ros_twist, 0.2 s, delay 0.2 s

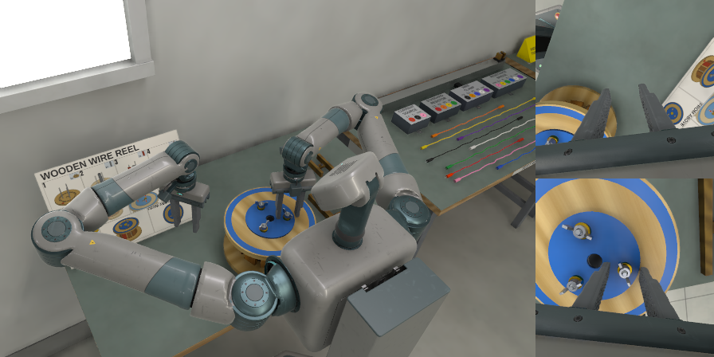R 378 -96 1022, 0 0 -100, -37 -93 0, 50. L 453 216 1068, 0 0 -100, 78 63 0, 48. Base. Camera -363 559 2115, 57 -43 -69, -54 -84 8

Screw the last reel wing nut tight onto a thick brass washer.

right_twist: {linear: {x: 0.000, y: 0.002, z: 0.001}, angular: {x: 0.00, y: 0.00, z: 1.34}}
right_gripper: {position: 0.010}
left_twist: {linear: {x: 0.000, y: 0.000, z: 0.000}, angular: {x: 0.00, y: 0.00, z: 0.00}}
left_gripper: {position: 0.048}
cmd_vel: {linear: {x: 0.000, y: 0.000}, angular: {z: 0.00}}
